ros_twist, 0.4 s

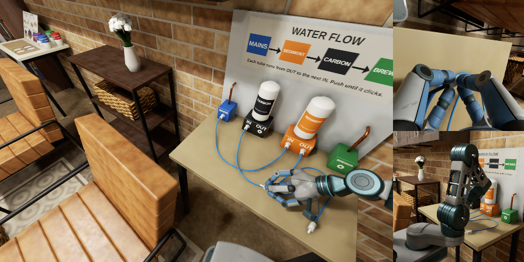R 387 84 68, 0 68 -73, 72 51 48, 10, tips 0 -20 156, 8 0 157, 0 10 157, -22 0 156. Base. Camera 12 201 657, 62 32 -72, 46 -89 0

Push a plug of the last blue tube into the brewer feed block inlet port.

twist: {linear: {x: 0.066, y: -0.016, z: 0.013}, angular: {x: 0.00, y: 0.00, z: -0.71}}
gripper: {position: 0.000}
thumb: {thumb_x: 0.000, thumb_y: 0.007, thumb_z: -0.003}
index: {index_x: -0.008, index_y: 0.000, index_z: -0.005}
middle: {middle_x: 0.000, middle_y: -0.009, middle_z: -0.007}
ring: {ring_x: 0.008, ring_y: 0.000, ring_z: -0.004}
cmd_vel: {linear: {x: 0.000, y: 0.000}, angular: {z: 0.000}}
